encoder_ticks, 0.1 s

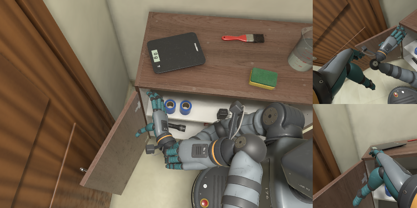R joints 25 9 -36 106 -63 -105 113, 504 -222 344, 78 -37 -51, -17 -90 40, 96, tips 15 -36 106, 21 129 107, 4 131 108, -13 131 104, -31 125 83. L joints 134 10 -85 113 99 -93 103, 319 -54 501, 0 0 -100, -100 0 0, 96, tips 15 12 123, 21 -106 124, 4 -106 125, -13 -107 122, -28 -104 102. Torso joints 529. Camera 369 88 1168, 9 -40 -91, -99 -14 -4
2327,2146,1634,3254,1326,852,3336,96,15,-36,106,21,129,107,4,131,108,-13,131,104,-31,125,83,3574,2164,1078,3335,3172,992,3225,96,15,12,123,21,-106,124,4,-106,125,-13,-107,122,-28,-104,102,529

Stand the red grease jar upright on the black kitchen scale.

2333,2144,1636,3259,1326,849,3324,96,15,-36,106,21,129,107,4,130,108,-13,131,104,-31,125,84,3579,2166,1081,3327,3177,989,3216,96,15,12,123,21,-106,124,4,-106,125,-13,-107,122,-28,-104,102,505
